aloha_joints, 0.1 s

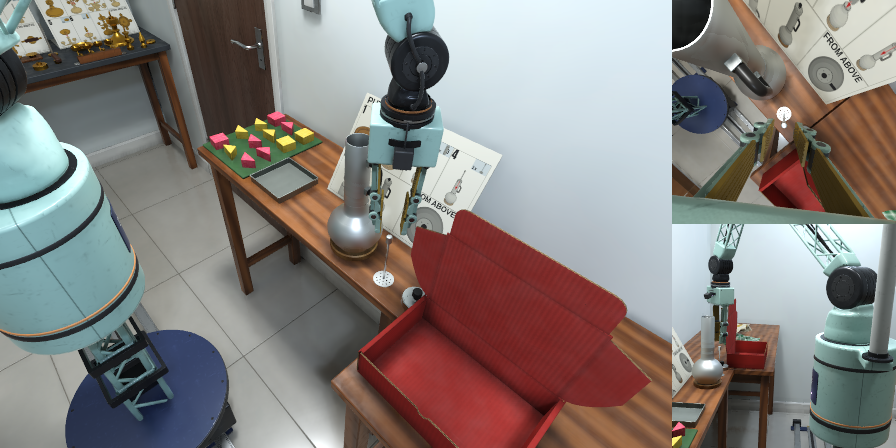R joints 40 42 115 0 23 98, 562 -444 191, 0 0 -100, 66 -75 0, 40. Torso joints 268. Camera 66 -814 744, 50 54 -68, 74 -67 1
[0.698, 0.739, 2.008, 0.006, 0.395, 1.716, 0.23, 0.268]

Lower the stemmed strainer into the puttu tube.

[0.696, 0.743, 2.012, 0.000, 0.386, 1.724, 0.23, 0.268]
